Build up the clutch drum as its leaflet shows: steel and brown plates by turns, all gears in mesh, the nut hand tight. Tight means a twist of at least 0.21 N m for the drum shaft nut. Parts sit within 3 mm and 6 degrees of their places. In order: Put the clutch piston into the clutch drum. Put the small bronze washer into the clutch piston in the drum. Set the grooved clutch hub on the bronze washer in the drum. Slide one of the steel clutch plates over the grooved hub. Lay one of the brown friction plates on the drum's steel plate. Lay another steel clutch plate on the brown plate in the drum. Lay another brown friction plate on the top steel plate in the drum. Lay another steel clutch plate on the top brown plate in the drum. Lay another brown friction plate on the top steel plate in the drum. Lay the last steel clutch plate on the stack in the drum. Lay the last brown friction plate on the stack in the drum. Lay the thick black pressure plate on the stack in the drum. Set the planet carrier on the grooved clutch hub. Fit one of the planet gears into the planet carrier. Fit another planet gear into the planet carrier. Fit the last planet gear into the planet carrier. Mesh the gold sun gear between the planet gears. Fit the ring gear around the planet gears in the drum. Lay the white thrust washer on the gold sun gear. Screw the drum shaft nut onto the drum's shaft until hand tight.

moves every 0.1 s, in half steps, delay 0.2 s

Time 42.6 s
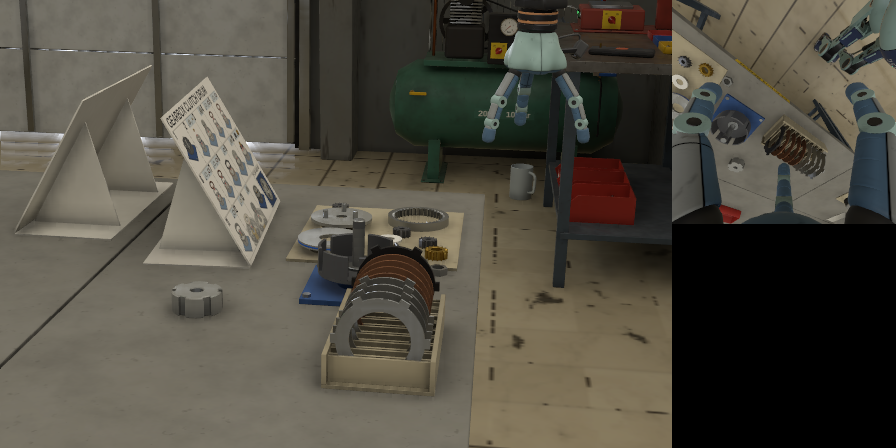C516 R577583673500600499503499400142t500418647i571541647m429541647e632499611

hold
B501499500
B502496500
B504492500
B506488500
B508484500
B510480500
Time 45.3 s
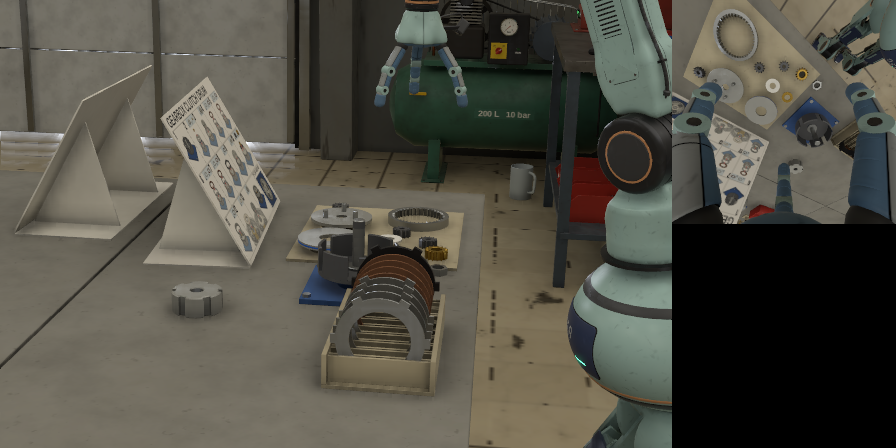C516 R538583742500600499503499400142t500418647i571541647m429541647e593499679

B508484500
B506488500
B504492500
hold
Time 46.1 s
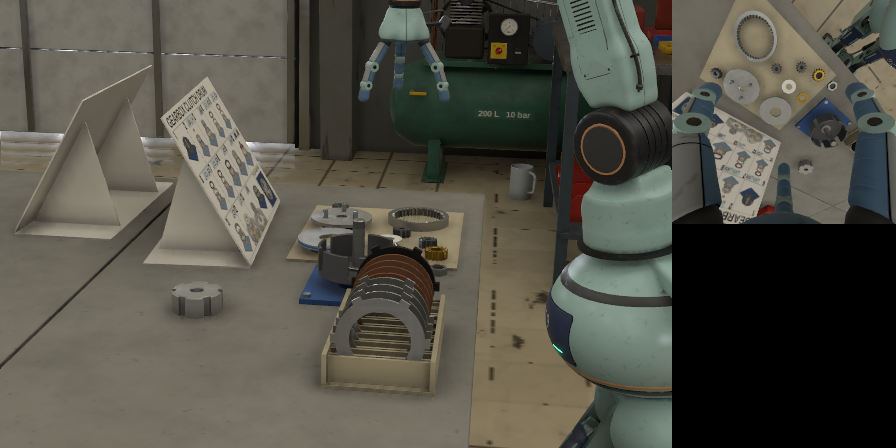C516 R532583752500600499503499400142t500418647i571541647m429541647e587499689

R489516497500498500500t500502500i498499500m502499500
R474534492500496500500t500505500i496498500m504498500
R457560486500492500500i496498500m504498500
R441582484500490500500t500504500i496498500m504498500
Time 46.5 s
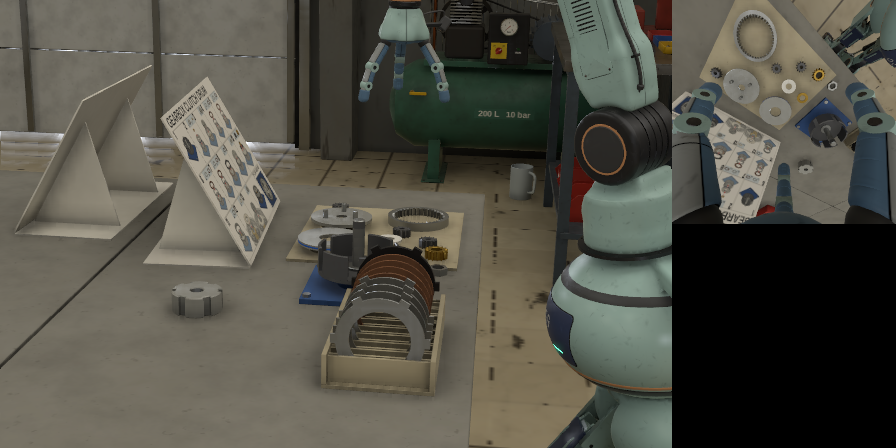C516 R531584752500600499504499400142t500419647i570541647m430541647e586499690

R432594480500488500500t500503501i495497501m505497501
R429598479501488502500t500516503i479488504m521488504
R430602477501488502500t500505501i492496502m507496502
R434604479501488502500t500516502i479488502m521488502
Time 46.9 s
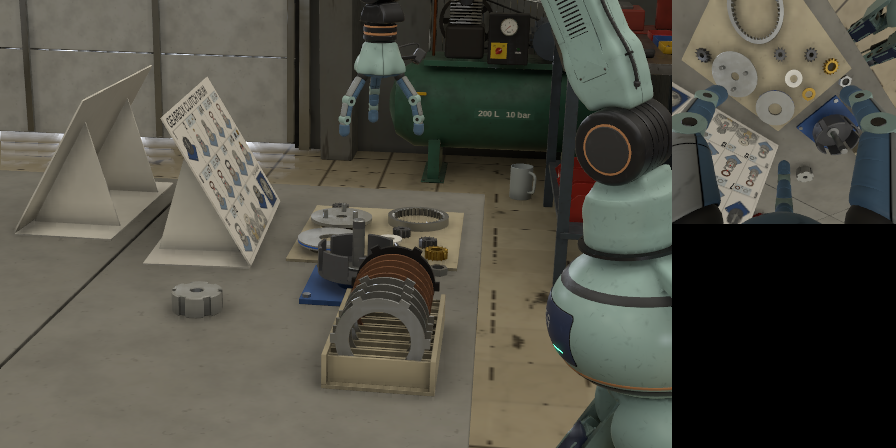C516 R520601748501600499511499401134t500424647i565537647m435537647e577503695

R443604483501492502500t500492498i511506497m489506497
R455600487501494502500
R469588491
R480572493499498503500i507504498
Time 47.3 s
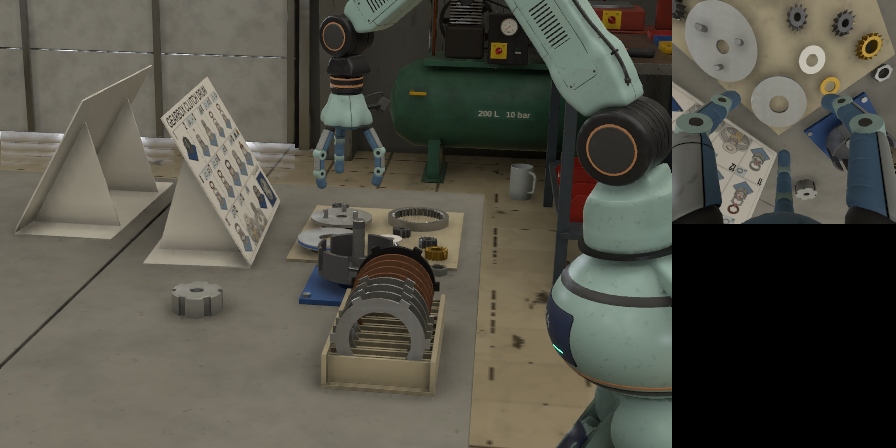C516 R506623744501600500519499402102t500437649i549528650m451528650e563513701

R488552496
R495534499
R497516499
R500504500
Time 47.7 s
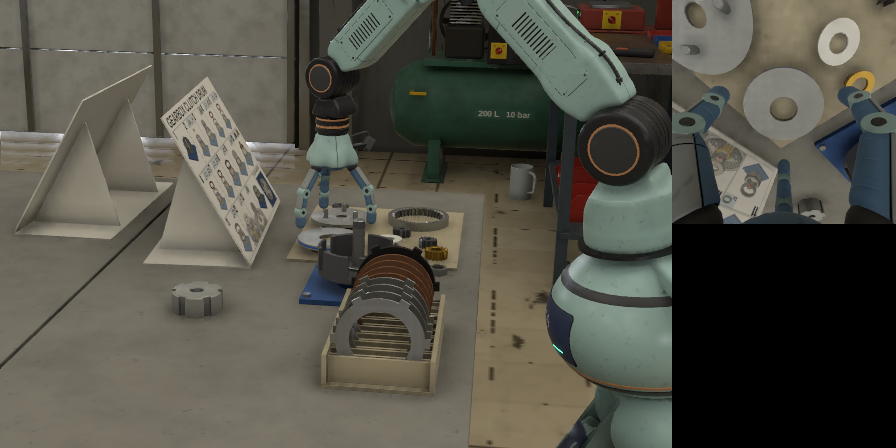C516 R501639742501600499521499402132t500426647i564537647m436537647e554521704

hold
hold
R500500500
hold
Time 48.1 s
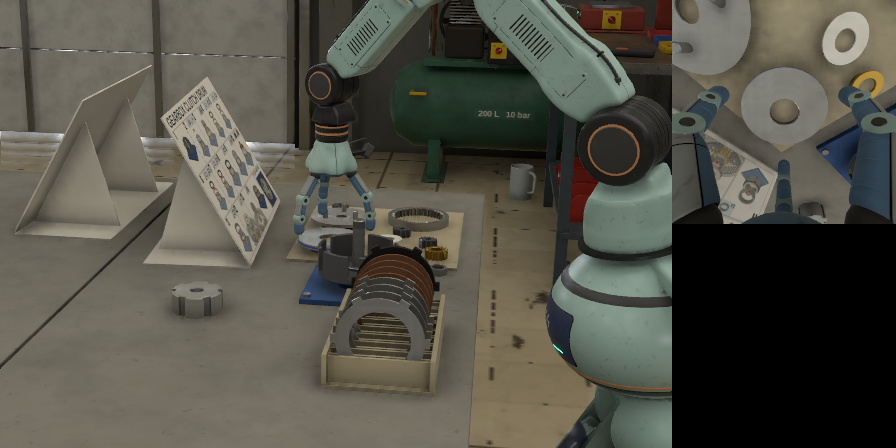C516 R500641742500600500521500402133t500426647i564537647m436537647e554522705

hold
R500518500
R501536502
R501540502501500502500
R500532500
R502518499
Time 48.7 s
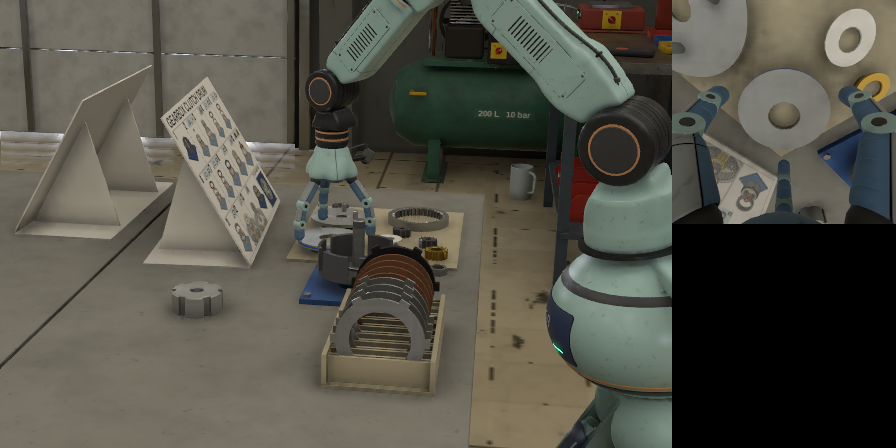C516 R500645742500600500521499402133t500426647i564537647m436537647e552524706

hold
hold
hold
Rt500506500i496498500m504498500
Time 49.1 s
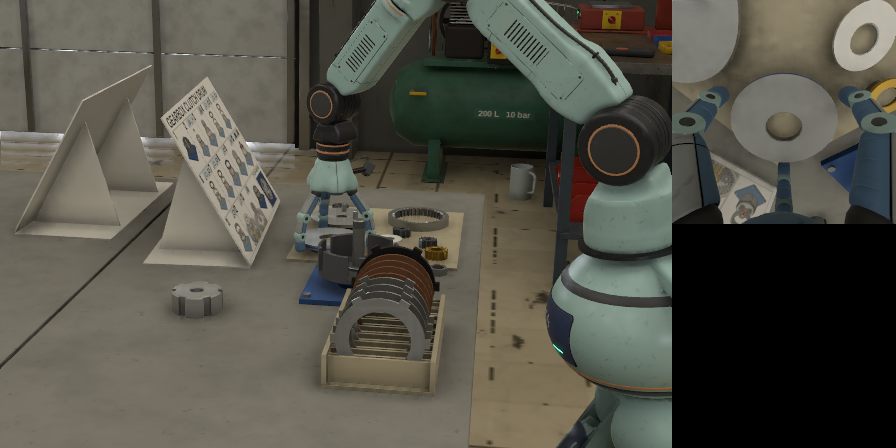C516 R501649742499600500521500402133t500426647i564537647m436537647e551525707

Rt500512500i491495500m509495500
Ri491495500m509495500
Rt500508499i491495499m509495499
Rt500496500i499500500m501499500
Rt500499501i495497501m506496501
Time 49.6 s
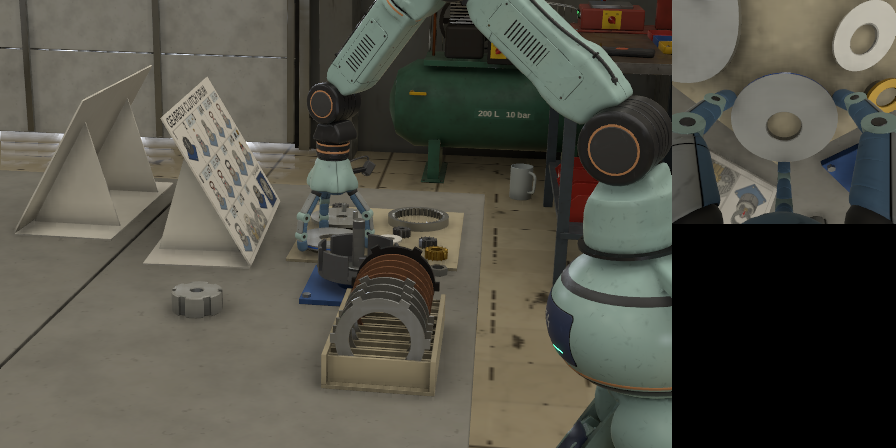C516 R501649742499600500521500402117t500435647i557533647m442534647e551525707

Rt500504502i491495502m511493502
Rt500507501i489494502m512493502
R500496500
R500480500
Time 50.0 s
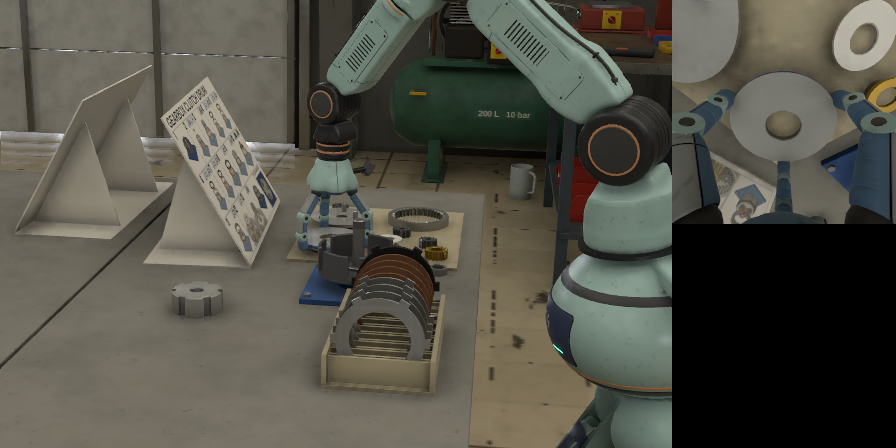C516 R501649742499600500521500402116t500433648i556532647m443532647e551525707

R499458498
R500430493500502500500m511495501
R504408484500504500500
R509408460500508500500
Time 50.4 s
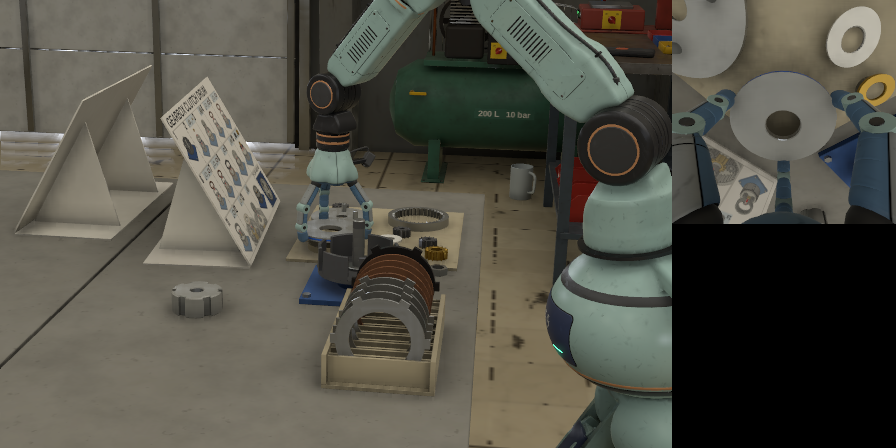C516 R501643742499600500520500402115t500433647i556532648m443532647e552523706

R515422435499514498500
R517438415499516498500
R518452405500518500500
R519466400500520500500
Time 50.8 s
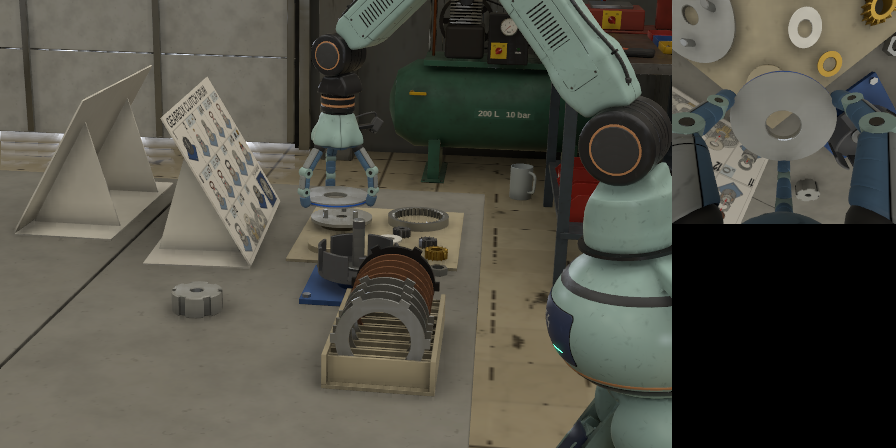C516 R503625732499600500513500401115t500433647i556532648m444532647e562512697

R520478397499520498500
R521488394497520499500
R519496400497518499500
R517502413497516499500
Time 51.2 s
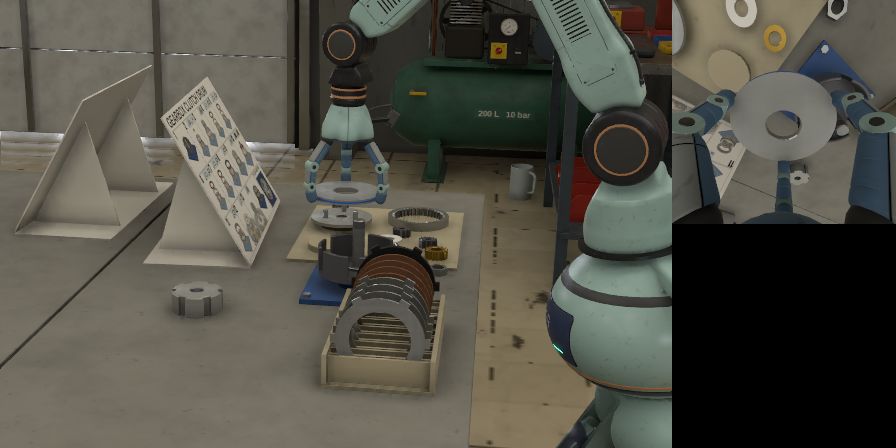C516 R508619710499600501498501400115t500433647i556532648m444532647e571504685

R515506428497514499500
R509514453
R503520477500504500500
R501514495
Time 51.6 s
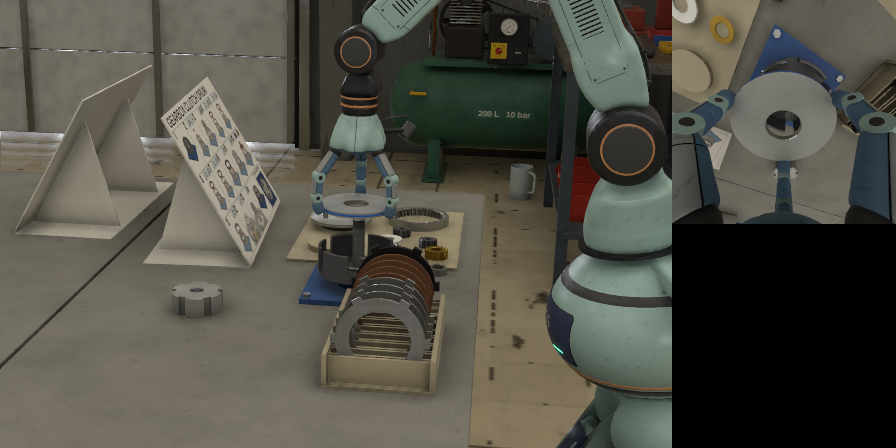C516 R512619692500600501486501401115t500433647i556532648m444532647e577501679

R500504500497500499500
hold
hold
R500500500
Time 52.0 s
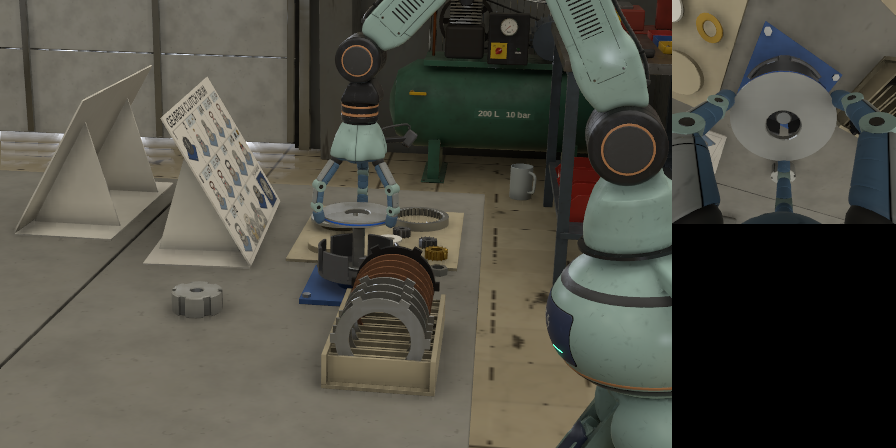C516 R512622691500600500485500401115t500433647i556532648m444532647e575502678

hold
Ri489496501m510494501
hold
R500500500
R503514501
R505528501501500502500
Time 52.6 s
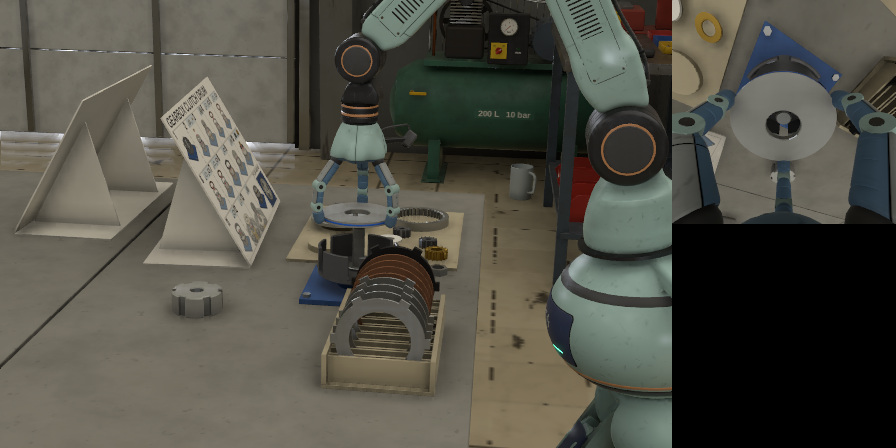C516 R512622691500600500486500401115t500433647i556532648m443532647e575502679

R503540501
R502546499
R500538500
R500530500
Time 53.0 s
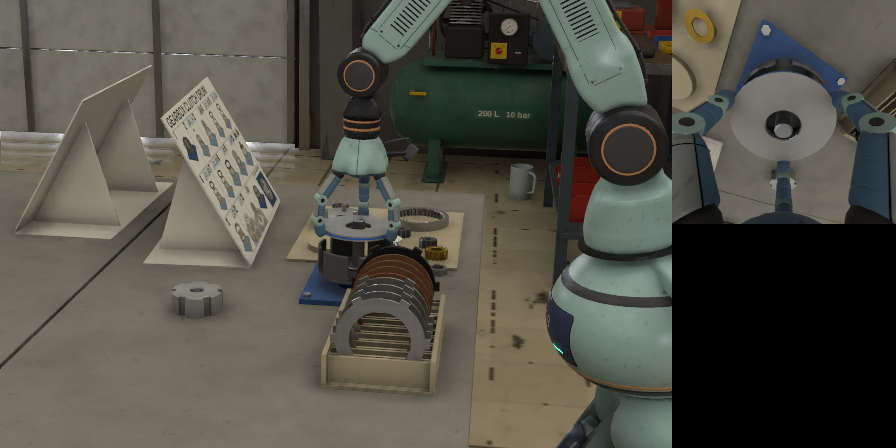C516 R513629691499600500486500401115t500433647i556532648m443532647e572503679

R500528500
R503532501
R500534500
R500534500
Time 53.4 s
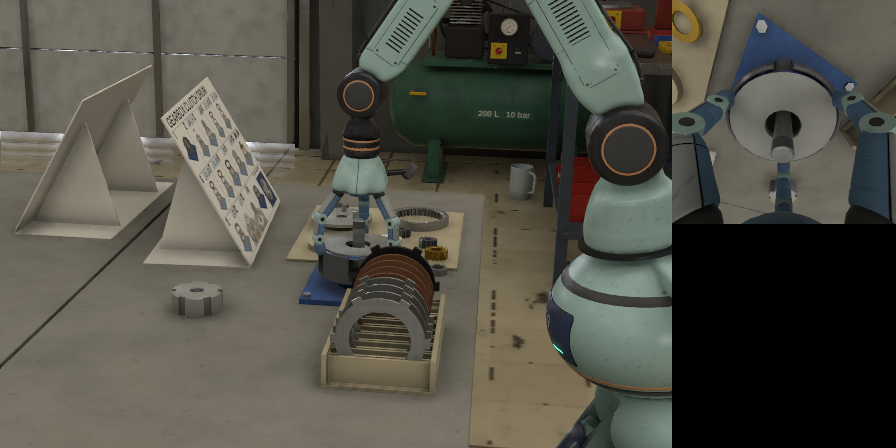C516 R512637691499600500486500401115t500433647i556532648m443532647e567506680

R500524500
R500516500
hold
R500502500
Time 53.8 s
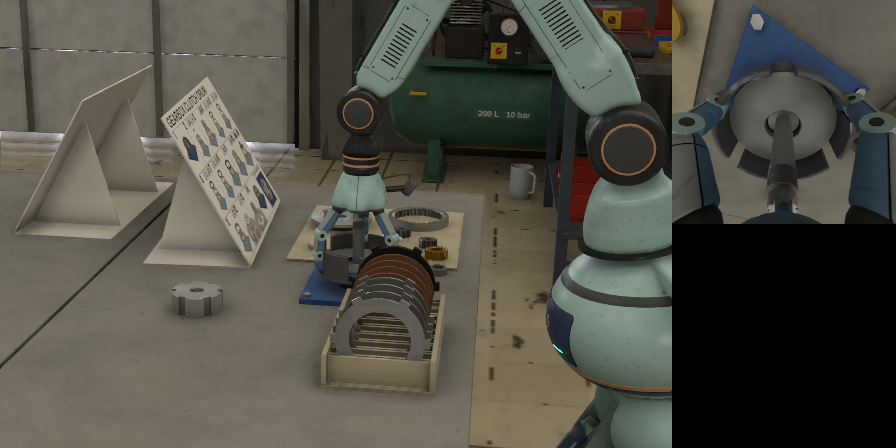C516 R512643691499600500486500401115t500433647i556532648m443532647e562509681

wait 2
R500498500500500500500
hold
R500500500
hold
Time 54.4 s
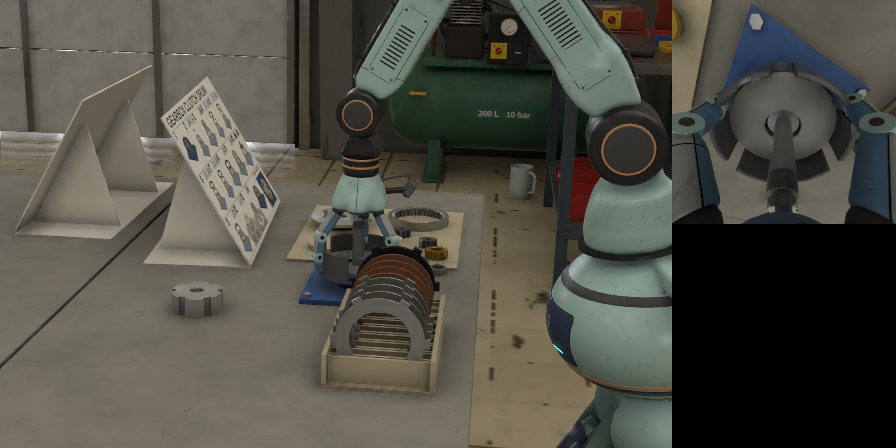C516 R513643691500600500485500401115t500433647i555532648m443532647e561510681

Rt500505501i492496501m509496501
Rt500502500i497498500m504498500
Rt500499500i501500500m499500500
R500500500t500497500i502502500m498501500
Rt500495500i504503500m496502500
Rt500494500i506504500m495504500
Rt500496500i507504500m496503500
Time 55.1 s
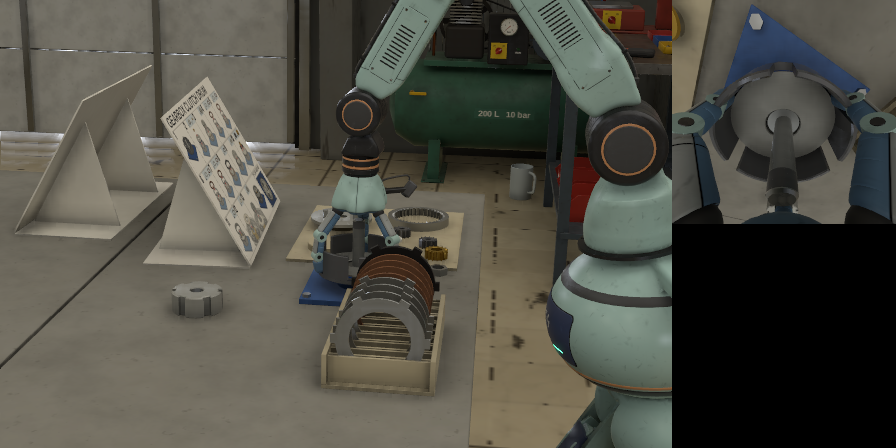C516 R513643691500600500485500401119t500431647i557533647m441533647e561510681

Rt500499499i504502499
hold
hold
R500484500t500512500i493496500m507496500
R500464500t500514500i490494500m510495500
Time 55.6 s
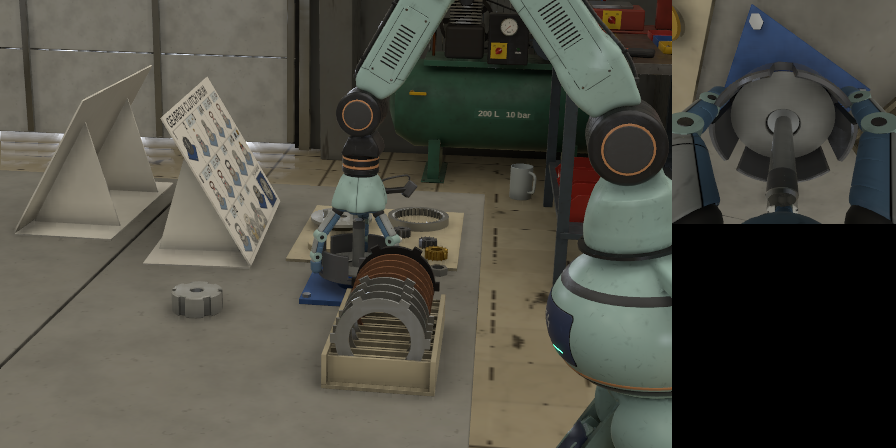C516 R513643691500600500486500401131t500426647i564537647m437536647e561510681

R500432500t500512500i490494500m509495500
R501408502502502499500i490494500m509495500
R506396510502506499500t500503500i490494500m509495500
R509404523500514500500t500503500i490494500m509495500
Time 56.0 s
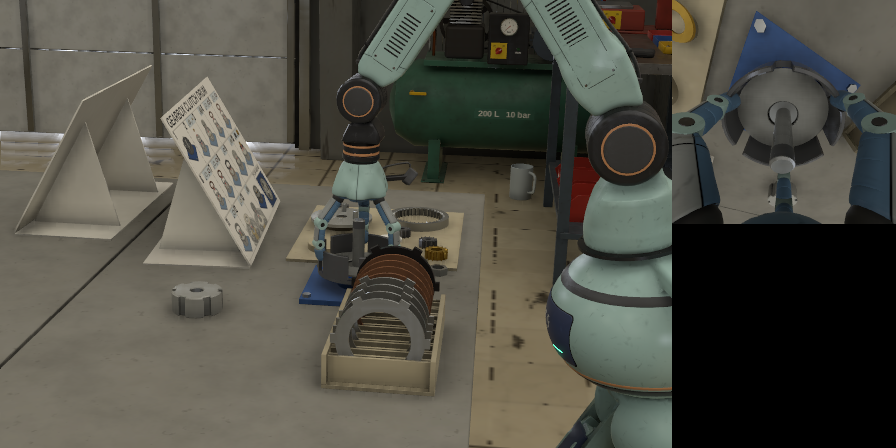C516 R512635691500600500486500401109t500439646i555531647m445532647e567506680

R517448548500528500500t500505500i490494500m510495500
R524492572499540498500t500508500i490494500m510494500
R529516583499546498500t500509500i490494500m510494500
R530522585500548500500t500508500i489494500m510494500
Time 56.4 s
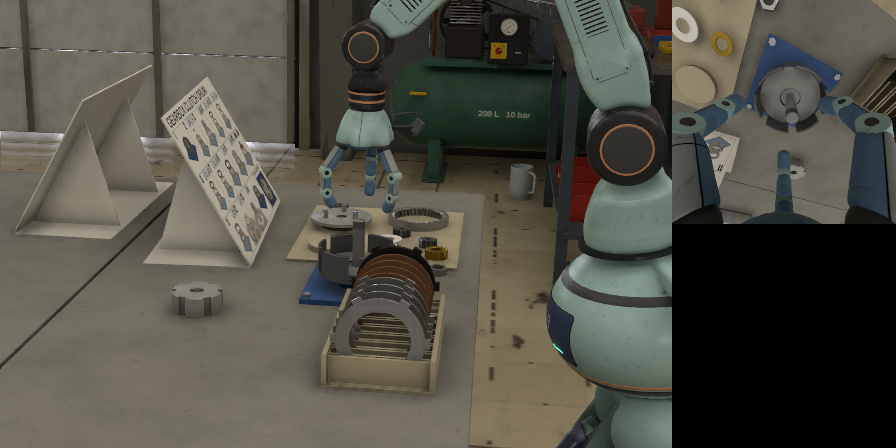C516 R515617697499600501474500403090t500444646i543525647m455526647e580500679

R532524584500548500500t500511500i495498500m509495500
R531530582502546499500t500512500i495498500m505497500
R527550572502538499500t500512500i497498500m504498500
R522568557502528499500t500502500i494496499m506497499
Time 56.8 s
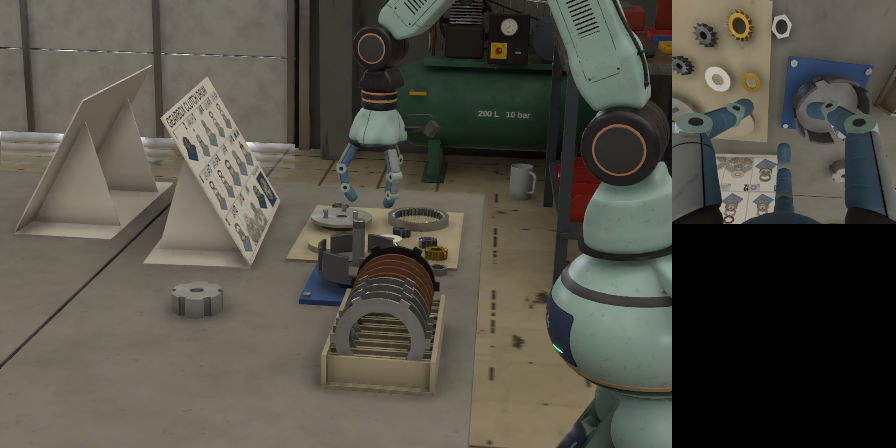C516 R521621714500600499442499418065t500455647i532518647m467519647e578501685

R513570537503516501500t500504500i498499500m502499500
R507562519503506501500i496498499m504498499
R504548511t500503500i501501500m499501500
R501532506
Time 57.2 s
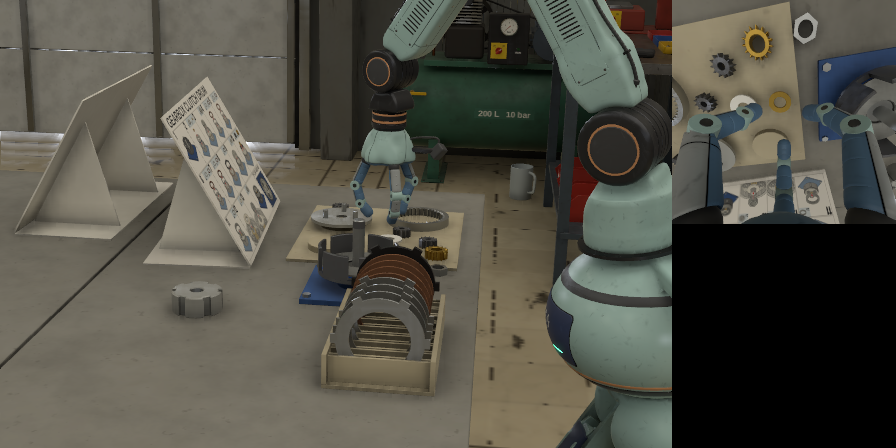C516 R525634727500600500426500433051t500464647i528516646m472516647e571506693

R501516502m498501500
hold
hold
hold
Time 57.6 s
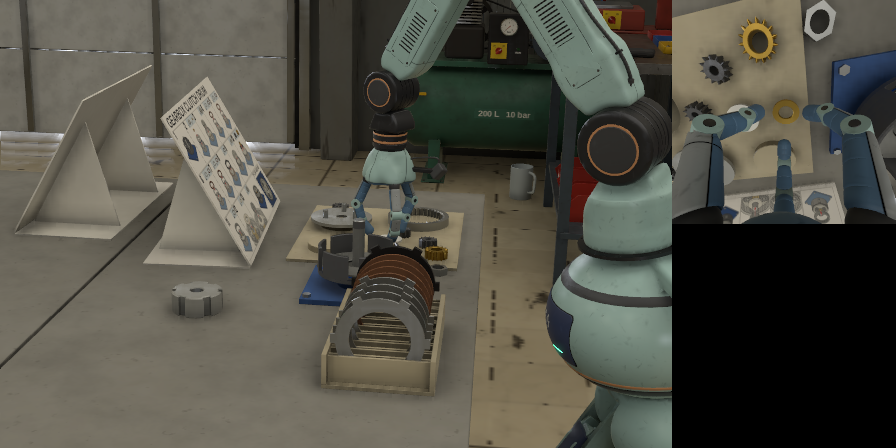C516 R526642729500600501425500434050t500467647i528516646m472517647e566509697

hold
R497518499498500501500
R495534499
R496536500
R497530499
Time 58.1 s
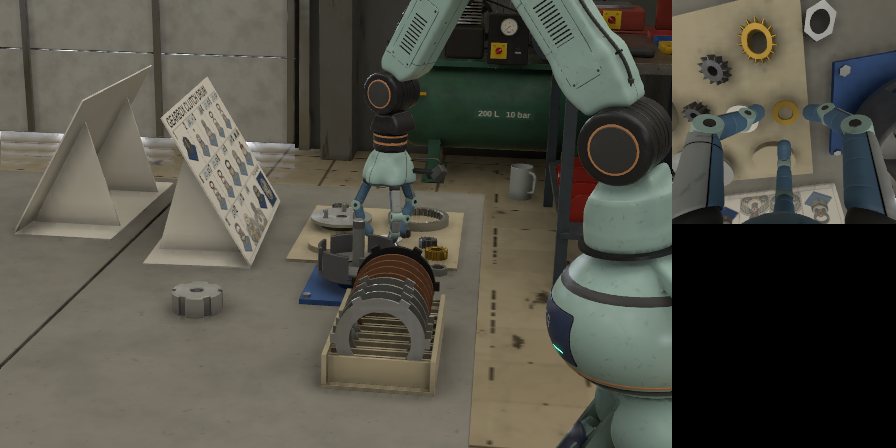C516 R526643729500600500425500433051t500467647i529517646m471517647e565510697

R499518498
hold
hold
hold
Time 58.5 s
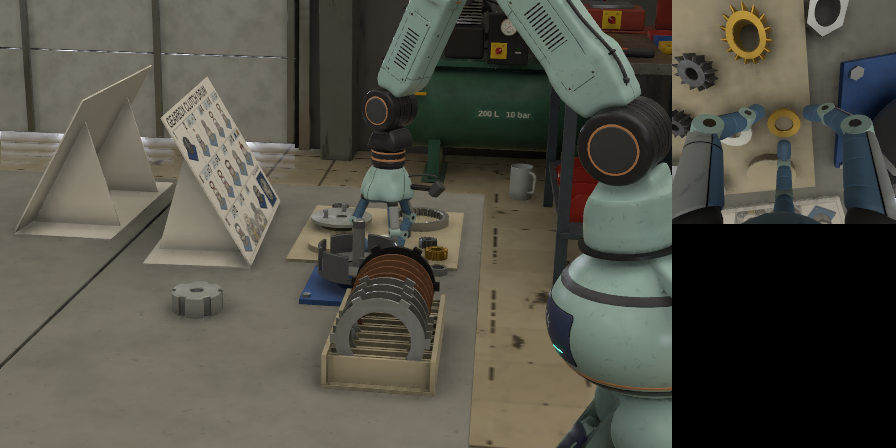C516 R525649728500600500425500433051t500467647i529517646m471517647e561514700

Rt500512500i490494500m510494500
hold
R500500500499500498500t500512500i490494500m510494500
Rt500502499i498499499m502498499
Rt500504497i494496496m506496496
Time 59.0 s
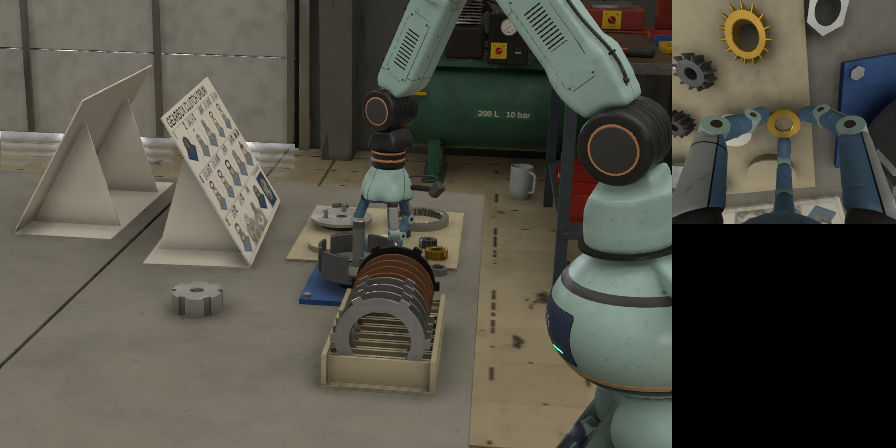C516 R525649728499600500425500434036t500475647i523513647m477513647e561514700

Rm507496496
R500490500m506497497
R501470502i495497498
R499444498500502500500
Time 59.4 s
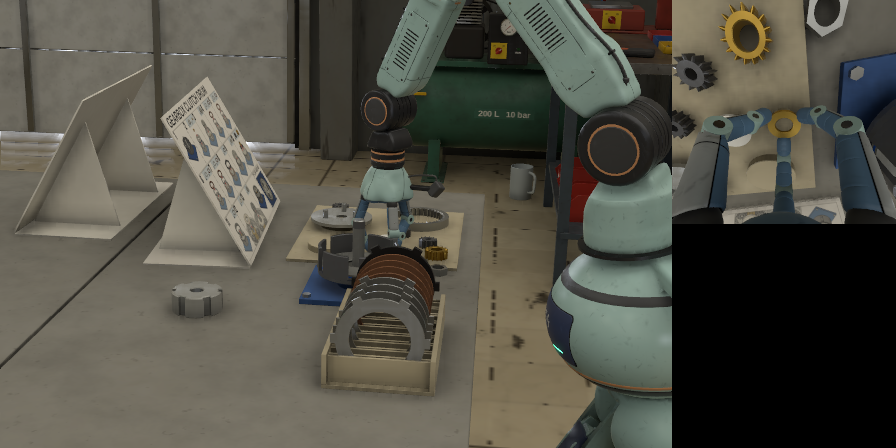C516 R525649728500600500425500434034t500475646i522512646m478512646e561514700

R498418492
R492408475500506500500
R484412454500514500500
R474426434500520500500
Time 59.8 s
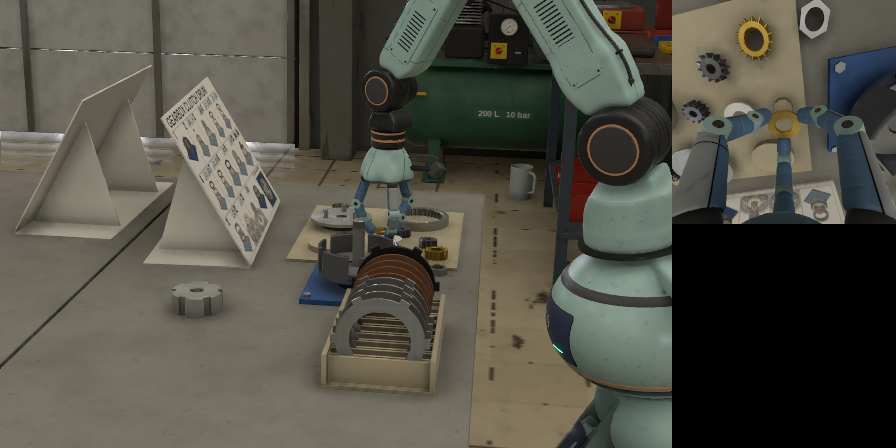C516 R525638728500600500425500434034t500475646i522512646m478513646e568508695

R469440418500524500500
R470460411497524499500
R467474406497524499500
R467488410498524501500
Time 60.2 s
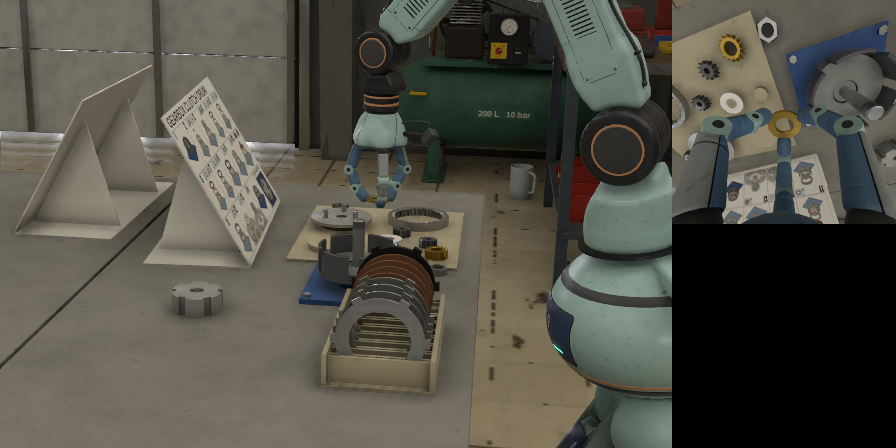C516 R520621714500600501416500445034t500475646i522512646m478513646e578501685

R471500421498520501500
R479510442497514499500
R489520469497508499500
R497520490
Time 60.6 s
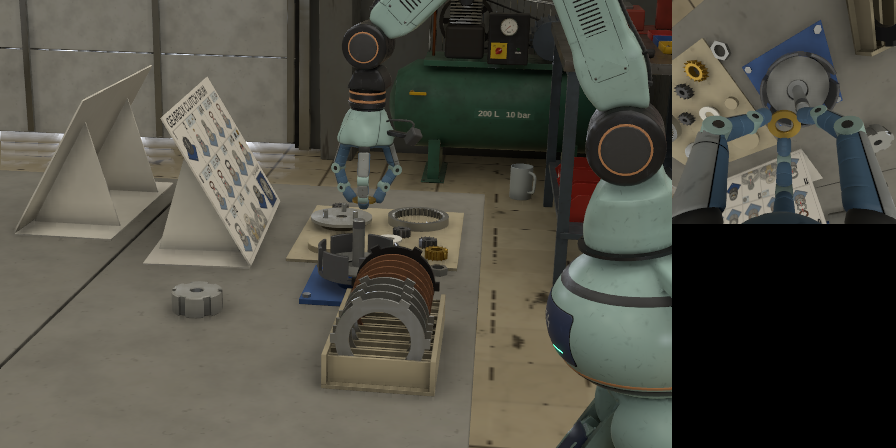C516 R514618696500600501408500460034t500476646i522512646m478513646e579500679

hold
R500504500
hold
hold
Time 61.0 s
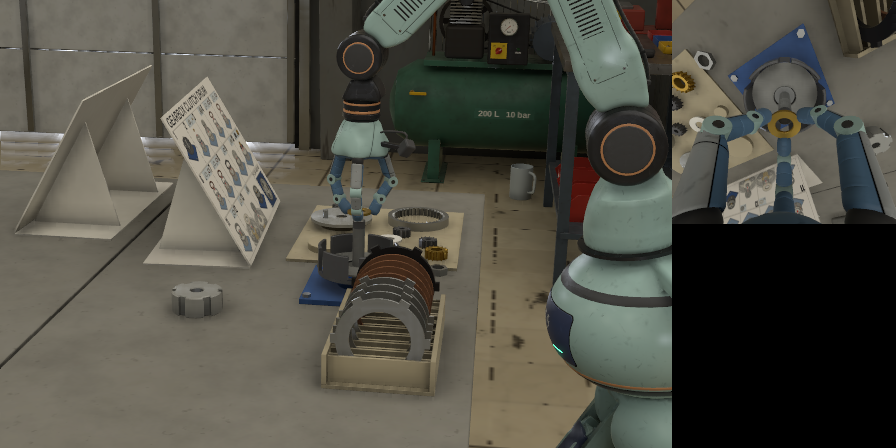C516 R513621692500600500407500463034t500476646i522512646m478513646e576501679

hold
hold
R499504498
R499508498i494498498m505496498
R502510499
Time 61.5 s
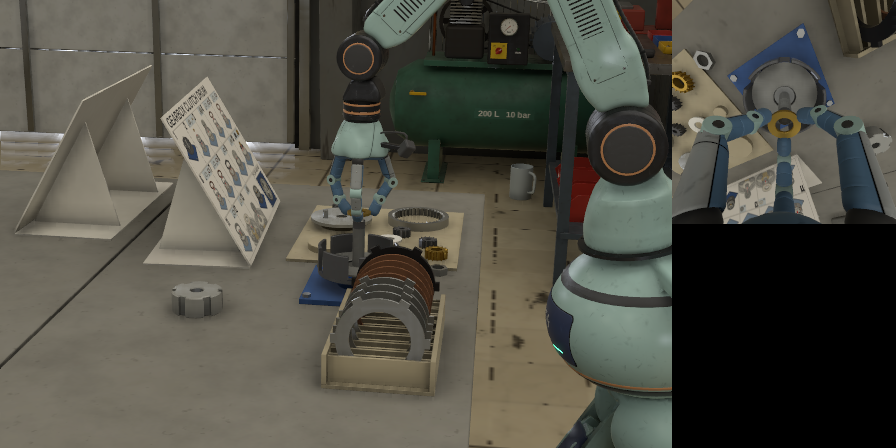C516 R513621692500600499407500463034t500476646i522512646m478513646e576502679

R502510499501500502500
R500510500
R500510500
R500510500
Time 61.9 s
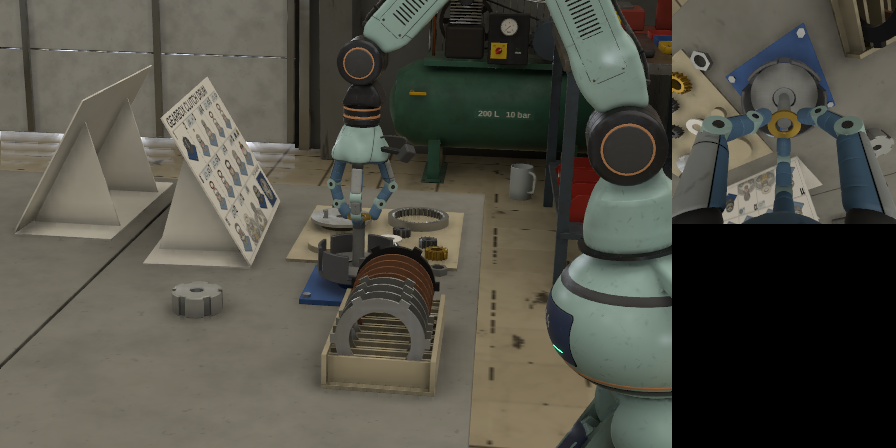C516 R513623691500600500407500463034t500476646i522513646m478512646e575502679

R500510500
hold
hold
hold
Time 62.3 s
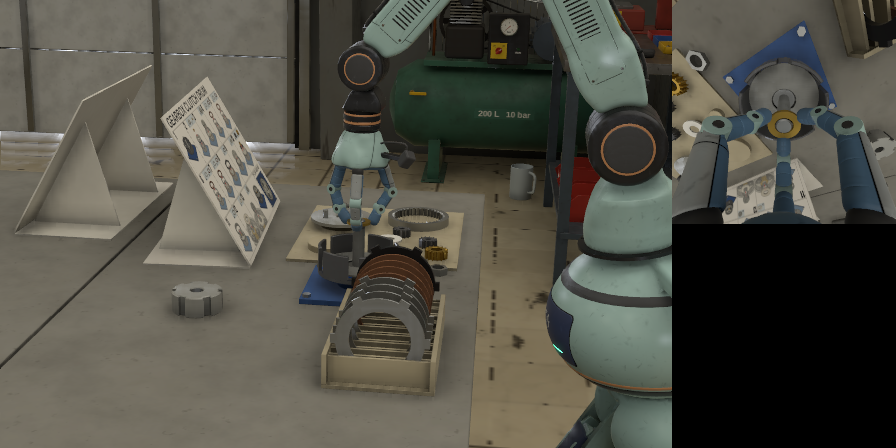C516 R513626691499600500407499463034t500475646i522513646m478512646e574503679

R500516500
R500532500i495496498m506497498
R500540500
R500542500
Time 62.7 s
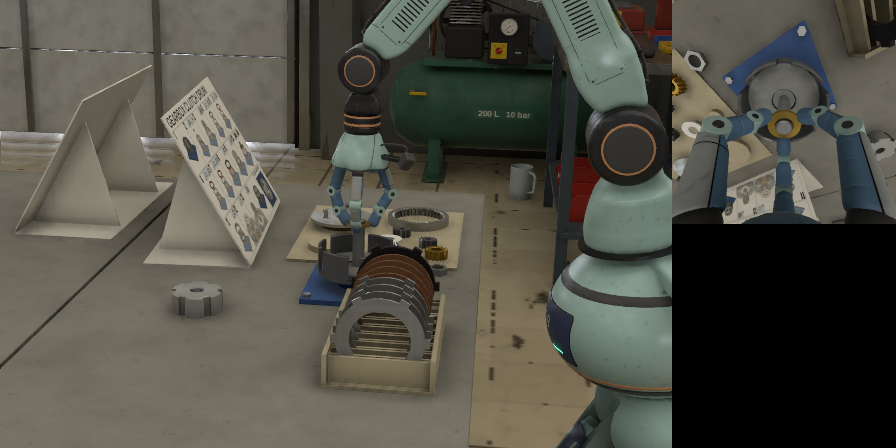C516 R513627691499600500407499463034t500475646i522513646m478512646e573503679

R502544499
R502540499
R500530500
R500520500
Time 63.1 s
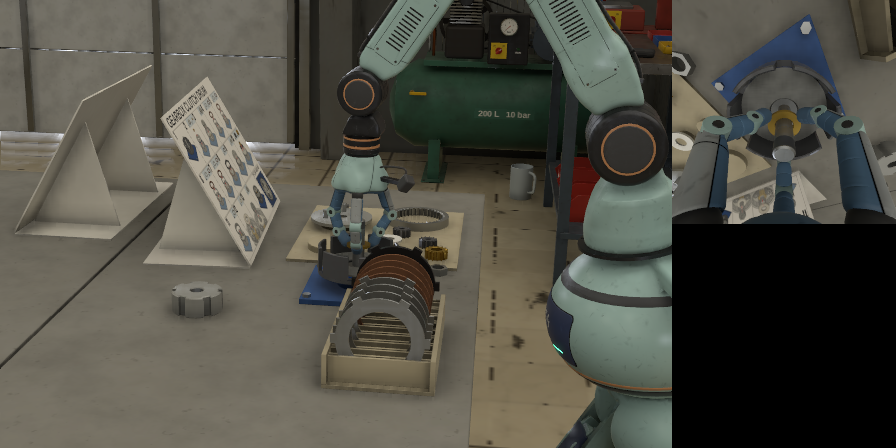C516 R513636691500600500407500463034t500475646i522512646m478512646e566507680

R500510500
hold
hold
Rt500503499i496498499m504498499
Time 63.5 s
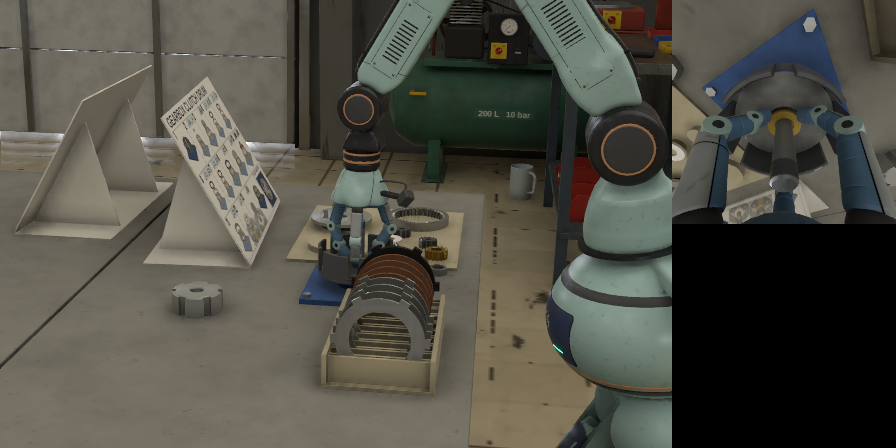C516 R513641691500600500407500463034t500475646i522512646m478512646e563509681

Rt500501500i499499500m501499500
Rt500499500i501501500m499500500
Rt500497500i503502500m497501500
Rt500495500i504503500m496503500
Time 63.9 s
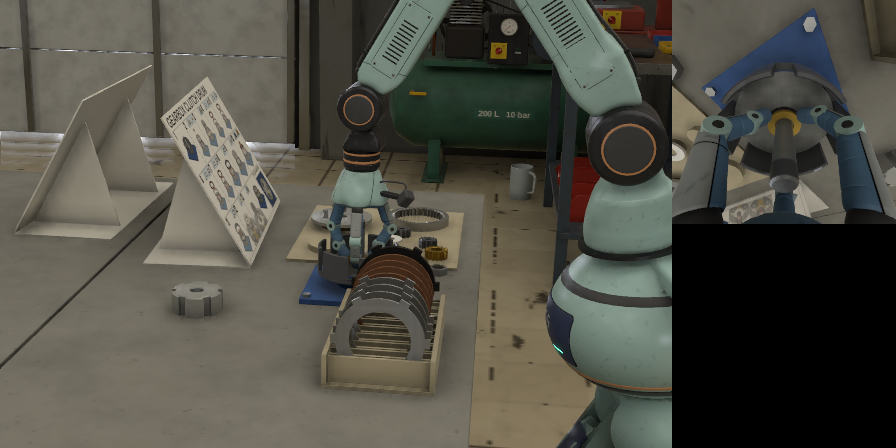C516 R513641691499600500407499463035t500475646i522512646m478513646e563509681

Rt500481500i516509500m485509500
Rt500467499i526515500m477513500
Rt500466498i528516499m478513500
Rt500484500i523514498m487507500
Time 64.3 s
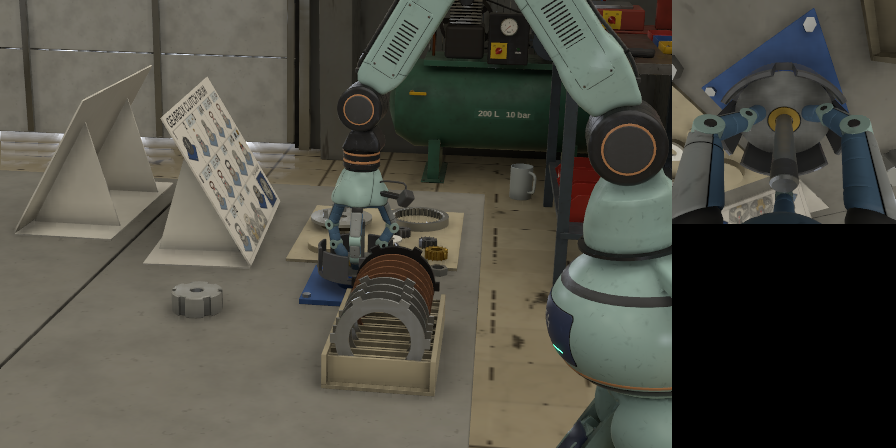C516 R513641691499600500407499463057t500463646i531518646m469518647e563509681

Rt500499500i517509497m494504499
R500498500t500506501i503501499m497501499
R500482500t500507501i493496502m503498500
R500462500t500509501i485492502m509495500
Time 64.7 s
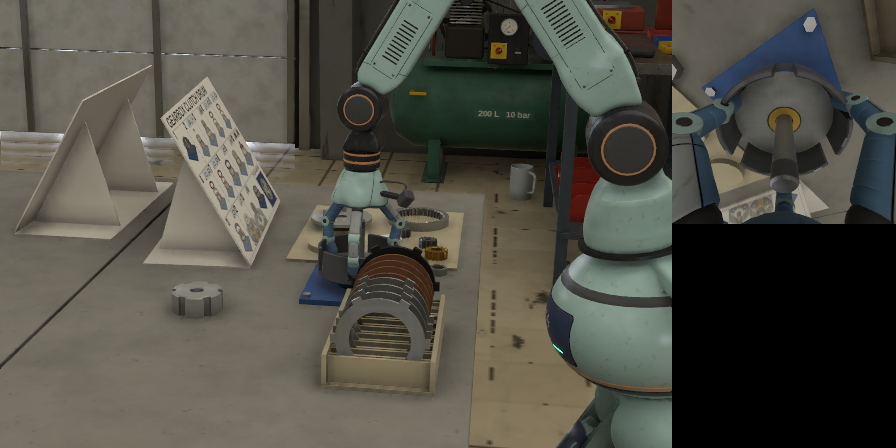C516 R513641691499600500407499463105t500441646i557533644m453527646e563509681

R500432500i487493502
R496408498
R479404492500504500500t500496500i501500500m494503500
R453418484499508498500
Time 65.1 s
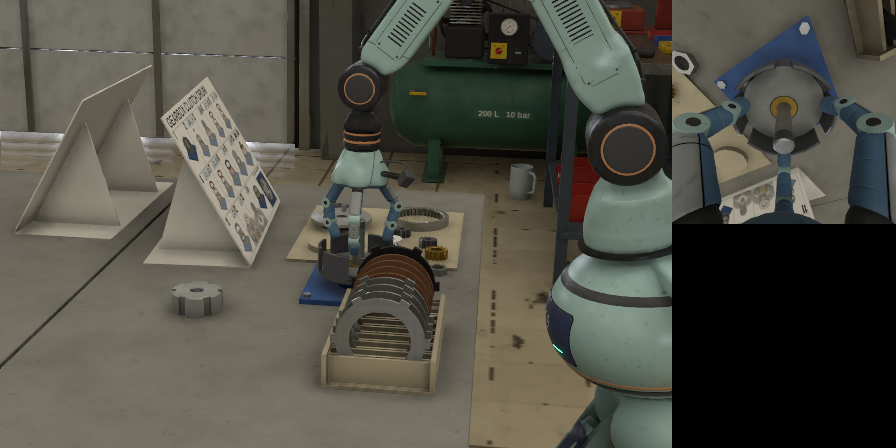C516 R513630691499600500407499463083t500450647i544526647m460523646e569505680

R420456471499514498500
R397492461500518500500t500499500i502501500
R385510457500520500500
R385512457500520500500
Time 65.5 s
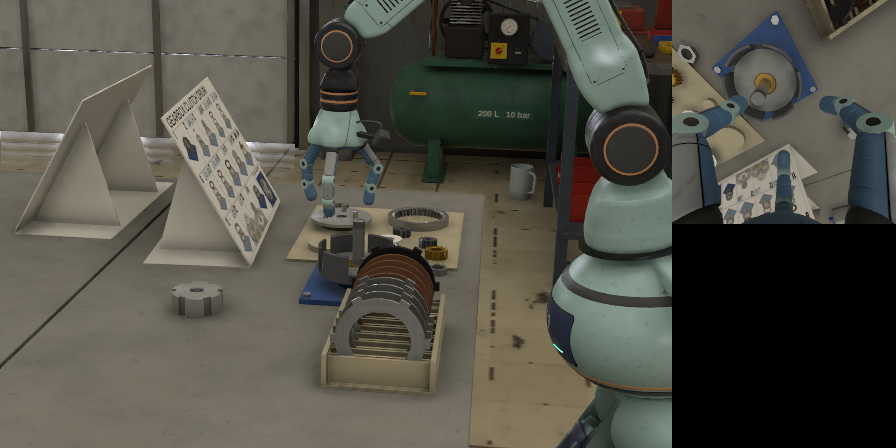C516 R500616687500600500404500471092t500446647i546526646m454527646e573503678

R385514457498520501500
R386514459499520503500
R386518459499520503500
R392524460499520503500
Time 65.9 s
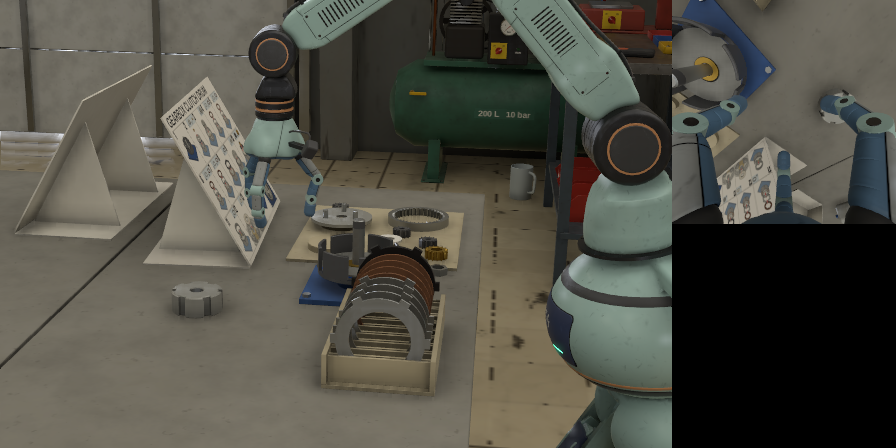C516 R476618677500600500401500485092t500446647i547527647m453527646e555514676

R408544464499516503500
R428562473499510503500
R452570482499506503500
R472564489
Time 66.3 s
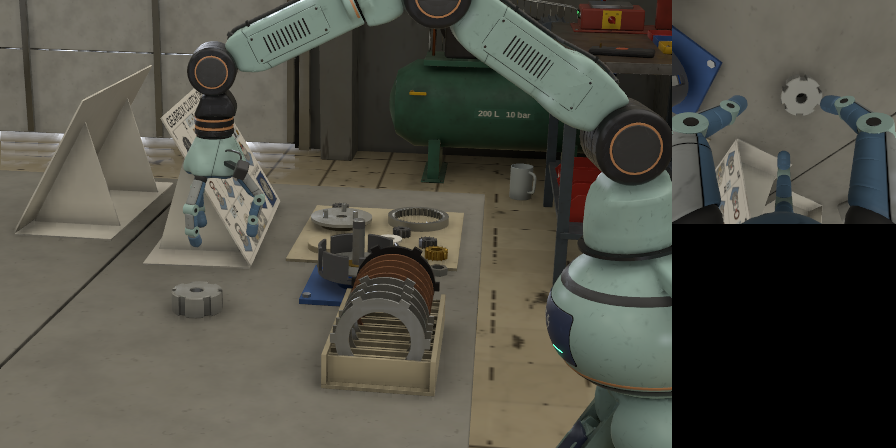C516 R455625669500600500400500498092t500446647i547527647m453527646e538532672

R487548494
R495532499
R497518499
hold
